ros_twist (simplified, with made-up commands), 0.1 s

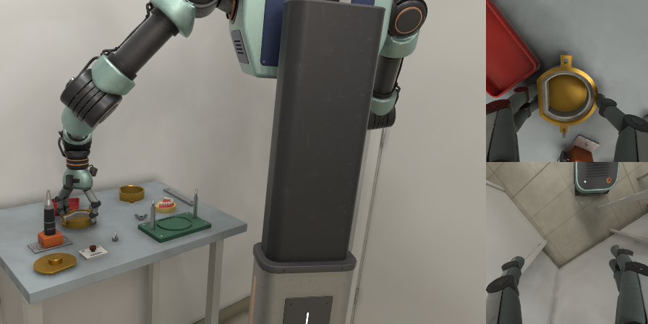R 538 -318 1103, 0 0 -100, 0 100 0, 126, tips 0 -75 146, 12 74 147, -12 74 147. L 324 532 874, 0 0 -100, -50 -87 0, 78, tips 0 49 146, 12 -46 147, -12 -46 147. Base. Camera -886 323 1380, 94 -21 -26, -20 -98 8

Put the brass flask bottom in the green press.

right_twist: {linear: {x: 0.000, y: 0.000, z: 0.000}, angular: {x: 0.00, y: 0.00, z: 0.00}}
right_gripper: {position: 0.126}
right_thumb: {thumb_x: 0.000, thumb_y: 0.000, thumb_z: 0.000}
right_index: {index_x: 0.000, index_y: 0.000, index_z: 0.000}
right_middle: {middle_x: 0.000, middle_y: 0.000, middle_z: 0.000}
left_twist: {linear: {x: -0.023, y: -0.153, z: 0.157}, angular: {x: -0.01, y: 0.01, z: -0.29}}
left_gripper: {position: 0.064}
left_thumb: {thumb_x: 0.000, thumb_y: 0.000, thumb_z: 0.000}
left_index: {index_x: 0.000, index_y: 0.000, index_z: 0.000}
left_middle: {middle_x: 0.000, middle_y: 0.000, middle_z: 0.000}
cmd_vel: {linear: {x: 0.000, y: 0.000}, angular: {z: 0.00}}
